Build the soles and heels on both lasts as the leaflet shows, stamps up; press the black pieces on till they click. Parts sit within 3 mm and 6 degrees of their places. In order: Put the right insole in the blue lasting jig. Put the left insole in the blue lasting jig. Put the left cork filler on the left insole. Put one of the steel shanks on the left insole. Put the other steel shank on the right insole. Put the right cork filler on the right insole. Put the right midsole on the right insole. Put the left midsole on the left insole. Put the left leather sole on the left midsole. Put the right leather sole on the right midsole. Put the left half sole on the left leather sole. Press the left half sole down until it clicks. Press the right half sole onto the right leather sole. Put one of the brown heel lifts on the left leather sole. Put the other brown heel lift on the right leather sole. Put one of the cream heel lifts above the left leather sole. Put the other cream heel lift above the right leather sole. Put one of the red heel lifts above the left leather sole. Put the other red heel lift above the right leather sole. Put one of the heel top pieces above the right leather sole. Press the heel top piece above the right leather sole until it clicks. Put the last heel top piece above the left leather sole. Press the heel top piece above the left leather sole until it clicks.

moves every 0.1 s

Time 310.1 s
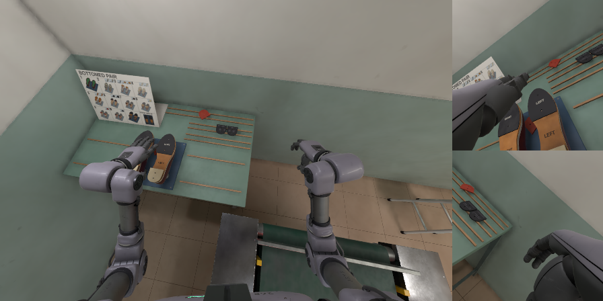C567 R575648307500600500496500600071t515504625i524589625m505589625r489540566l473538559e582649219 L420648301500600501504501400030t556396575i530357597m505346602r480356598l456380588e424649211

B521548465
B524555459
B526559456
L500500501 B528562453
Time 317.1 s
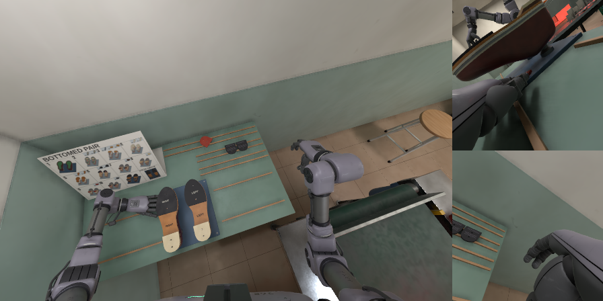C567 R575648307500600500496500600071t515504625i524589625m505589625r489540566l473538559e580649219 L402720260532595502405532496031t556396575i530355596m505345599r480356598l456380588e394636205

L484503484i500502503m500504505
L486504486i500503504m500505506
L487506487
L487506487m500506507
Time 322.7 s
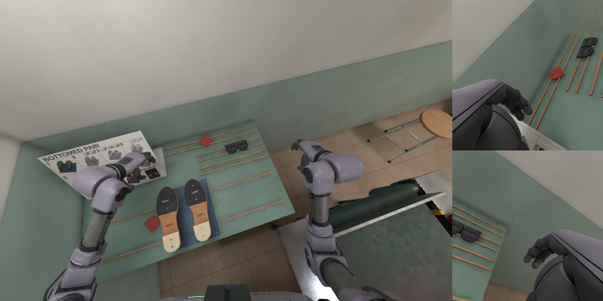C567 R575648307500600500496500600071t515504625i524589625m505589625r489540566l473538559e580649219 L416657299500600501477501403059t515490624i524417625m505416625r489460566l473463560e394635198

L515471510500474500500
L511478506499480501500
L508486503499487501500
L505493501499493501500
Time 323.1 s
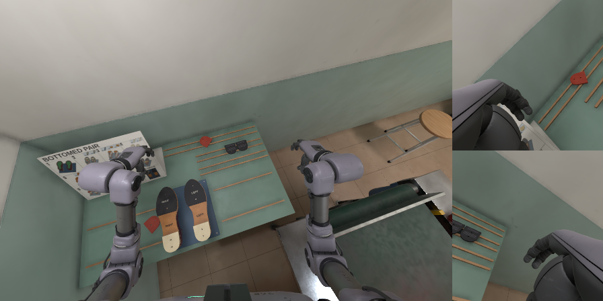C567 R575648307500600500496500600071t515504625i524589625m505589625r489540566l473538559e580649219 L420648301500600501503501400059t515490624i524417625m505416625r489460566l473463560e419648211

hold
hold
hold
hold
B499496503
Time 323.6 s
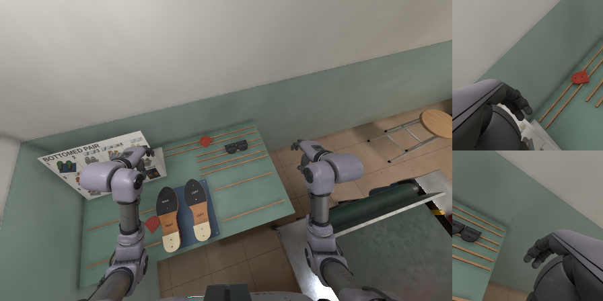C567 R575648307500600500496500600071t515504625i524589625m505589625r489540566l473538559e580649219 L420648301500600500504500400059t515490624i524417625m505416625r489460566l473463560e422649213

B497487510
B495477519
B494466527
B492457534
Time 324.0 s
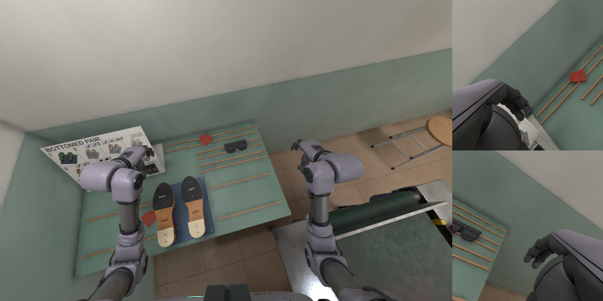C567 R575648307500600500496500600071t515504625i524589625m505589625r489540566l473538559e578649218 L420648301499600500504500400059t515490624i524417625m505416625r489460566l473463560e420649214

L501500500 B490448542
B489442547
B489438551
B489434554
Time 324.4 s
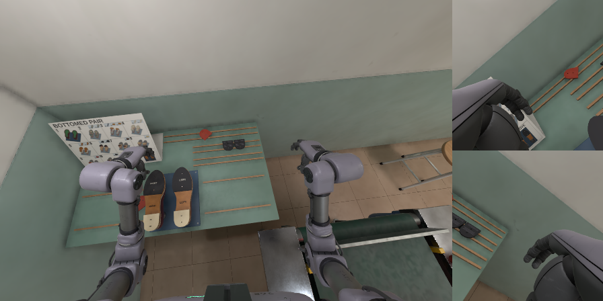C567 R575648307500600500496500600071t515504625i524589625m505589625r489540566l473538559e577649218 L420648301500600500504500400059t515490624i524417625m505416625r489460566l473463560e419649215

B488431556
B488431556
B488431556
B489434554
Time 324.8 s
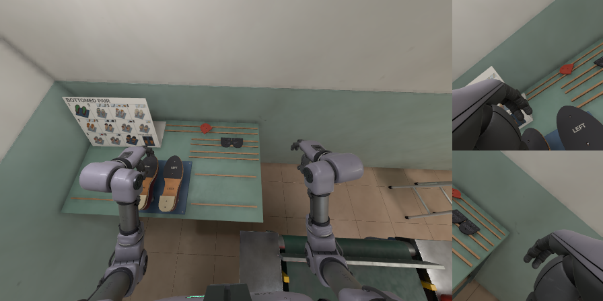C567 R575648307500600500496500600071t515504625i524589625m505589625r489540566l473538559e577649218 L420648301500600500504500400059t515490624i524417625m505416625r489460566l473463560e419649215

B490439550
B491446544
B492455537
B493463530
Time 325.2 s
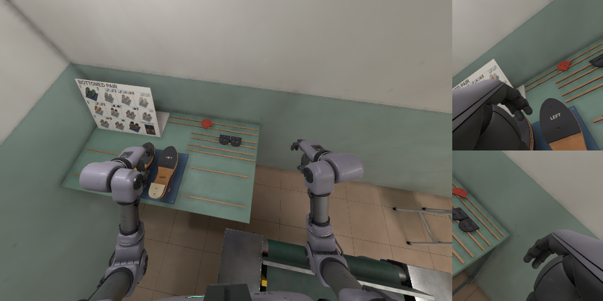C567 R575648307500600500496500600071t515504625i524589625m505589625r489540566l473538559e578649218 L420648301500600500504500400059t515490624i524417625m505416625r489460566l473463560e420649214

B494473523
B496482515
hold
hold
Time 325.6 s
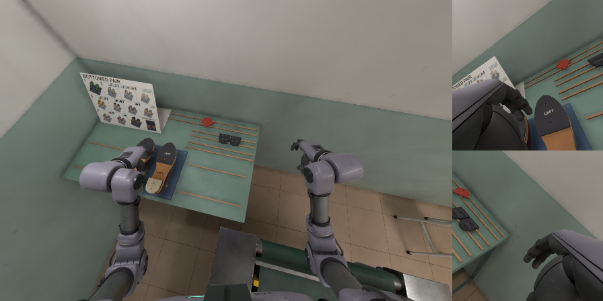C567 R575648307500600500496500600071t515504625i524589625m505589625r489540566l473538559e580649219 L420648301500600500504500400059t515490624i524417625m505416625r489460566l473463560e422649213

hold
hold
hold
hold
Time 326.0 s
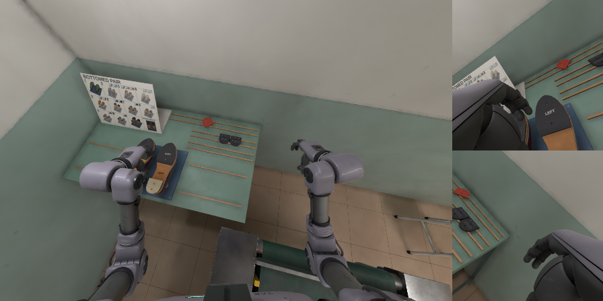C567 R575648307500600500496500600071t515504625i524589625m505589625r489540566l473538559e580649219 L420648301500600500504500400059t515490624i524417625m505416625r489460566l473463560e422649213

hold
L489506504500498500500
L476514508500497500500
L460522512500495500500
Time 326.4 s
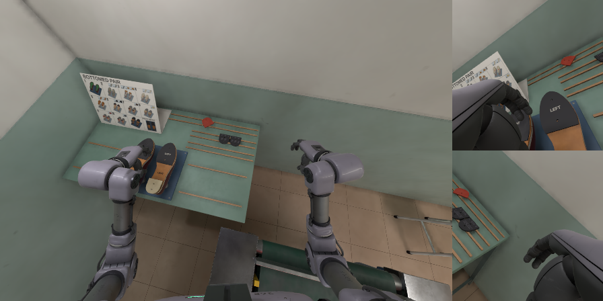C567 R575648307500600500496500600071t515504625i524589625m505589625r489540566l473538559e580649219 L415651303499600500506500400059t515490624i524417625m505416625r489460566l473463560e415647211

L450527515500493500500
L445529517500492500500
L443531518501492500500
L443531519501492500500
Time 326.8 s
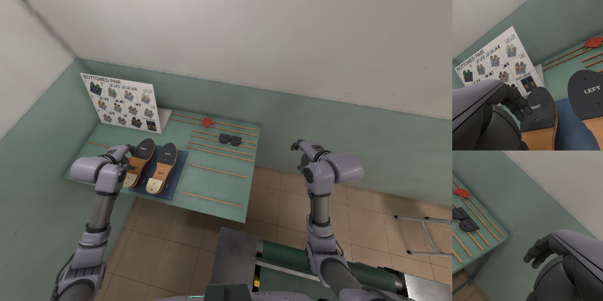C567 R575648307500600500496500600071t515504625i524589625m505589625r489540566l473538559e580649219 L391664310500600499517499402059t515490624i524417625m505416625r489460566l473463560e396637207

L444531518501493500500
L444531518501493501500
L444533518501492501500
L449539517501492501500
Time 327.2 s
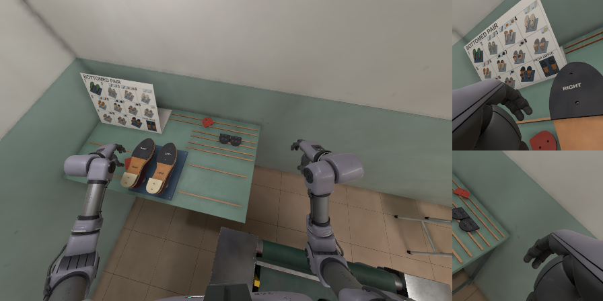C567 R575648307500600500496500600071t515504625i524589625m505589625r489540566l473538559e580649219 L368677318500600500528500404059t515490624i524417625m505416625r489460566l473463560e392634214

L457545514500494501500
L471550509500496501500
L484548506
L494539502
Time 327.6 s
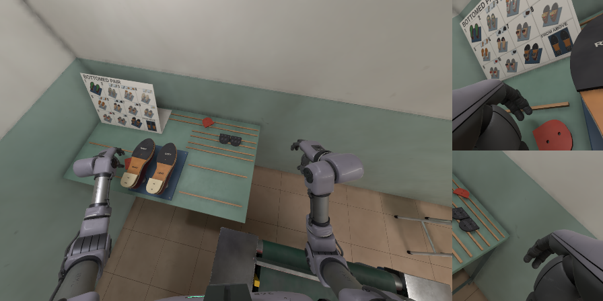C567 R575648307500600500496500600071t515504625i524589625m505589625r489540566l473538559e580649219 L356697321500600499532499405059t515490624i524417625m505416625r489460566l473463560e398635225

L499526501
L501514500
hold
L500501500500499500500
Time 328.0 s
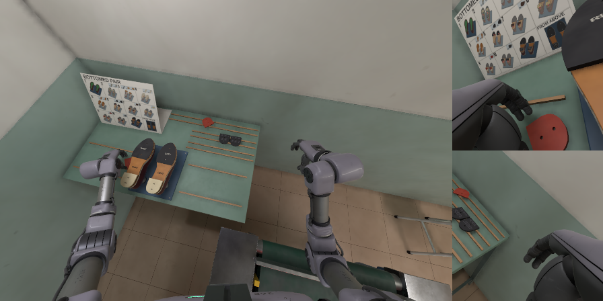C567 R575648307500600500496500600071t515504625i524589625m505589625r489540566l473538559e580649219 L356702321499600500532500405059t515490624i524417625m505416625r489460566l473463560e400636228

hold
hold
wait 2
L500500501
hold
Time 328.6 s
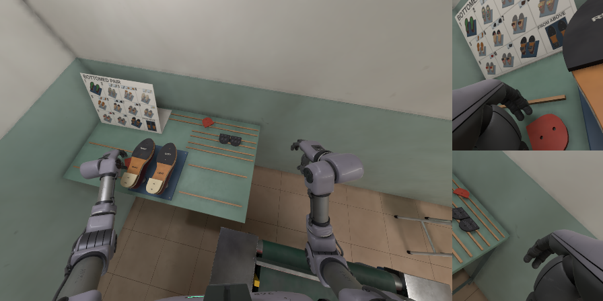C567 R575648307500600500496500600071t515504625i524589625m505589625r489540566l473538559e580649219 L356702321500600500533500406059t515490624i524417625m505416625r489460566l473463560e400636228

L500499501
hold
hold
hold
L500507500
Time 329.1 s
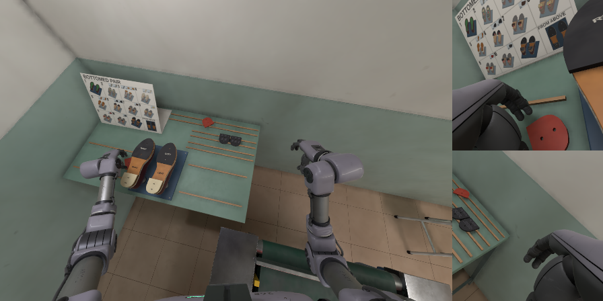C567 R575648307500600500496500600071t515504625i524589625m505589625r489540566l473538559e580649219 L356702322500600500533500406059t515490624i524417625m505416625r489460566l473463560e400636228

L500514501501500500500
L500517501
L500515500
L500509500
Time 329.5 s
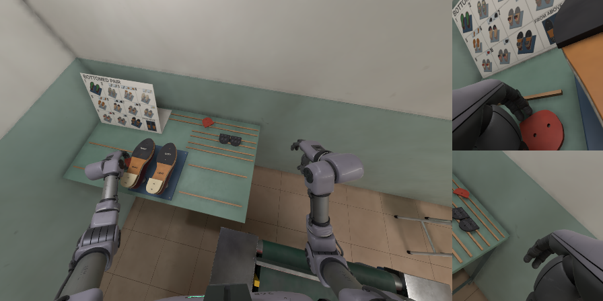C567 R575648307500600500496500600071t515504625i524589625m505589625r489540566l473538559e580649219 L356708322500600500533501406059t515490624i524417625m505416625r489460566l473463560e403636231

hold
Lt500499500
hold
Lt500498500i500502500m500502500
Lt500494500i500505500m500505500
hold
Li500500501m500499500
Lt500495500i500499500m500498500
Lt500495500
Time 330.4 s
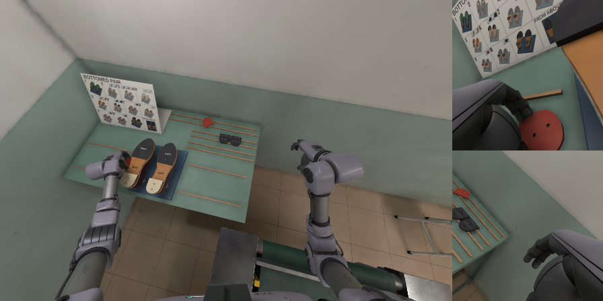C567 R575648307500600500496500600071t515504625i524589625m505589625r489540566l473538559e580649219 L356708322500600500533500406055t515487624i524418626m505417625r489460566l473463560e403636232

hold
Lt500495500
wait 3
Lt500496500
hold
hold
Li500502500m500502500r500500499
Lt501490499i500505500m500505499r500500497l500499498
Lt501483498i499509500m500508499l500500497
Lt501482497i499508499m500508498r500500497
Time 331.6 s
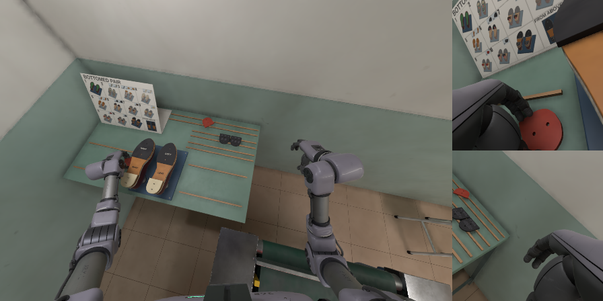C567 R575648307500600500496500600071t515504625i524589625m505589625r489540566l473538559e580649219 L356708322500600501533501406050t515484624i523421625m505418625r489460564l473462558e403636232

Lr500500497l500500498
Lr500500497l500500498
Lr500500497l500500498
Lr500500497l500500498
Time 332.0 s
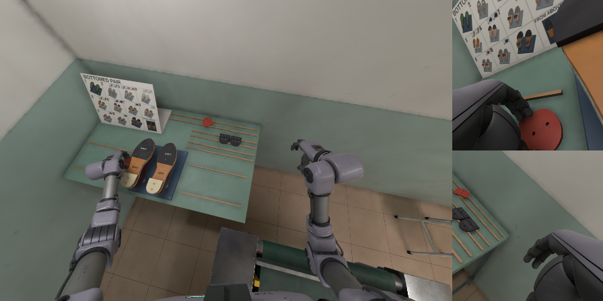C567 R575648307500600500496500600071t515504625i524589625m505589625r489540566l473538559e580649219 L356708322500600501533501406050t514484624i523421625m505417625r489460560l473463555e403636232

hold
Lr500499498l500499498
L500502499
hold
L500501499r500499498l500499498
hold
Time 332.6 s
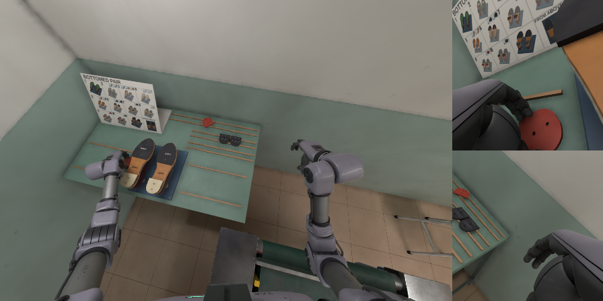C567 R575648307500600500496500600071t515504625i524589625m505589625r489540566l473538559e580649219 L356708322500600500533501406050t514483624i523420625m505417625r488459557l473461552e403636232

L500500500
Lm500509499r500498499l500499499
hold
L500499500
hold
L500498500
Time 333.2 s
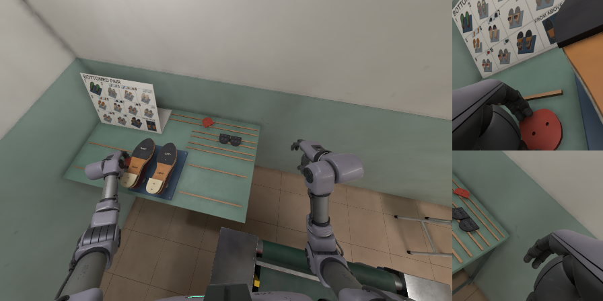C567 R575648307500600500496500600071t515504625i524589625m505589625r489540566l473538559e580649219 L356708322500600501533501406050t514483624i523420625m505417625r488457555l472460550e403636232

L500496501
L500492500
L500480500
L499465500
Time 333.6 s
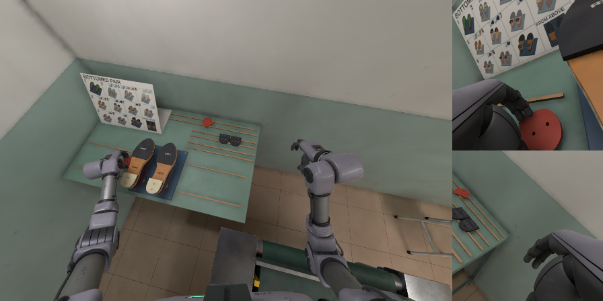C567 R575648307500600500496500600071t515504625i524589625m505589625r489540566l473538559e580649219 L356704322500600501533501406050t514483624i523420625m505417625r488457555l472460550e401636229

L499449500500501501500
L502442498500504500500
L512441493500512500500
L521450487500521499500
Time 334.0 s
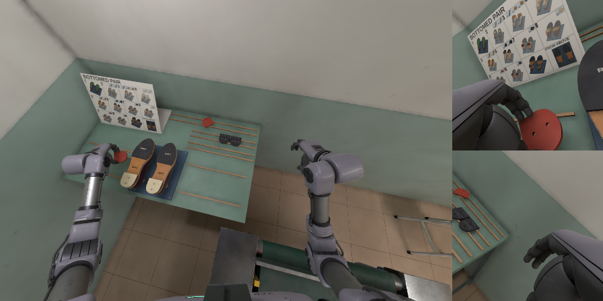C567 R575648307500600500496500600071t515504625i524589625m505589625r489540566l473538559e580649219 L358681321499600501526501404050t514483624i523420625m505417625r488457555l472460550e392632220

L529465482499529499500
L532479480499533499500
L532490481499534499500
L532494481500533499500
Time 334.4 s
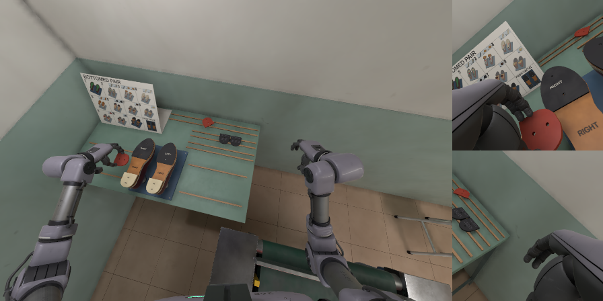C567 R575648307500600500496500600071t515504625i524589625m505589625r489540566l473538559e580649219 L370670313499600500482500402050t514483624i523420625m505417625r488457555l472460550e380622210

L532495480500533499500
L532496480500534499500
L532496480499534499500
L533496480499534498500
